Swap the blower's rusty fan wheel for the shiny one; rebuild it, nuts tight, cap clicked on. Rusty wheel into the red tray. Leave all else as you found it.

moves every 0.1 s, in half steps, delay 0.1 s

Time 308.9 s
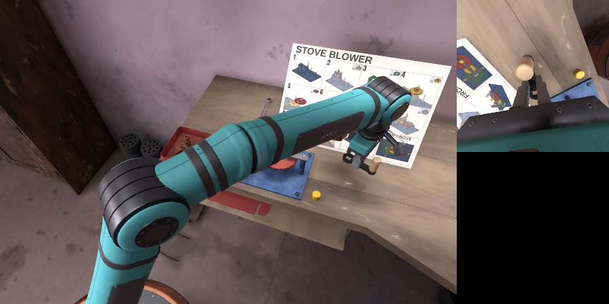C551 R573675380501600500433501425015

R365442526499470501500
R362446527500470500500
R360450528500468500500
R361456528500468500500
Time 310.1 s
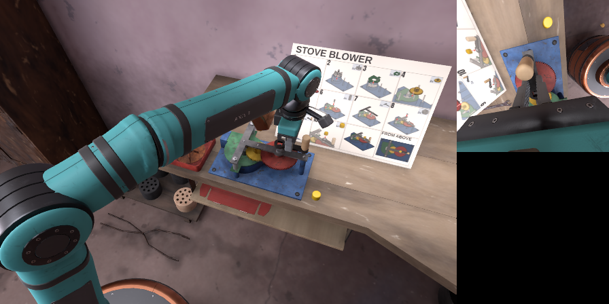C551 R532667389501600499462500408015

R497498499
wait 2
R500500500497500508500
R502504499495500515500
R504508500494500518500
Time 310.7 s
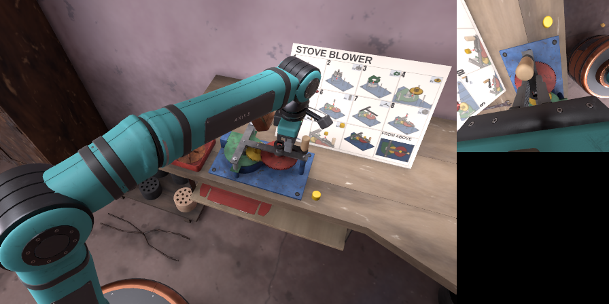C551 R531667389500600499462499408015

R502510499495500515500
hold
R494502496
R492500497
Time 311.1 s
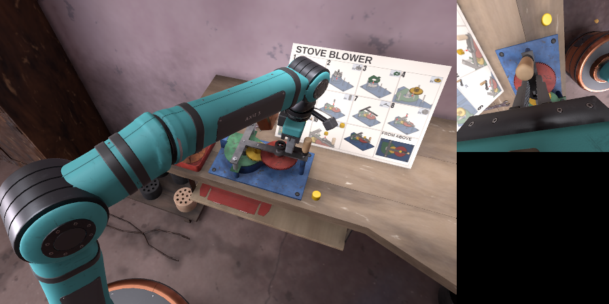C551 R532669389492600497462494408015

R492500497
R495502498501500497500
R496500500502500495500
R497502499503500492500
